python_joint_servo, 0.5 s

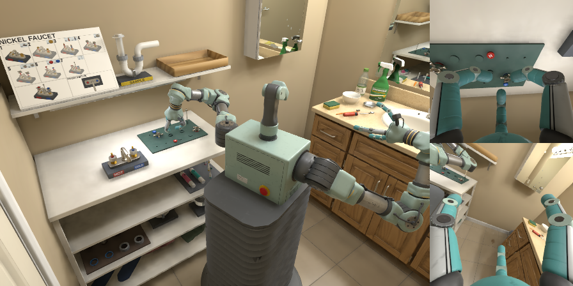R joints 41 46 19 117 -90 100 -133, 398 -250 293, 29 95 -9, 95 -30 -4, 142, tips 0 -82 147, 71 41 147, -71 41 147. L joints 88 42 64 133 -33 -141 -100, 44 598 111, 0 33 -94, -96 -27 -10, 35, tips 0 25 132, 22 -13 132, -22 -13 132. Torso joints 248. Base. Camera -793 -466 861, 63 56 -54, 66 -75 -1
right.servo_j([0.718, 0.804, 0.329, 2.034, -1.574, 1.748, -2.327])
right.gripper.move(0.142)
right.move_thumb(0.000, -0.082, 0.147)
right.move_index(0.071, 0.041, 0.147)
right.move_middle(-0.071, 0.041, 0.147)
left.servo_j([1.536, 0.731, 1.116, 2.318, -0.581, -2.456, -1.740])
left.gripper.move(0.035)
left.move_thumb(0.000, 0.025, 0.132)
left.move_index(0.022, -0.013, 0.132)
left.move_middle(-0.022, -0.013, 0.132)
torso.move(0.248)
base.move(0.000, 0.000, 0.000)

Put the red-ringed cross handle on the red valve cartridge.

right.servo_j([0.717, 0.803, 0.331, 2.035, -1.573, 1.748, -2.327])
left.servo_j([1.557, 0.393, 1.198, 2.334, -0.511, -2.399, -1.705])
left.move_index(0.022, -0.013, 0.133)
